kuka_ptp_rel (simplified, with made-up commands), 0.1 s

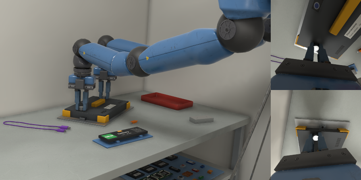R joints -1 63 33 0 -97 -112, 740 -201 910, 0 0 -100, -92 -40 0, 18. L joints -18 63 34 0 -97 132, 706 8 909, 0 0 -100, -92 -40 0, 18. Torso joints 599. Base. Camera -172 1201 1317, 47 -86 -22, -87 -49 6

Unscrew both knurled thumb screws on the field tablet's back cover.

R: PTP_REL {A1 -0.03, A2 0.19, A3 -0.41, A4 -0.04, A5 0.19, A6 -5.89}
R: GRIP(32.7)
L: PTP_REL {A1 -0.01, A2 -0.08, A3 0.17, A4 0.04, A5 -0.09, A6 5.92}
L: GRIP(32.7)
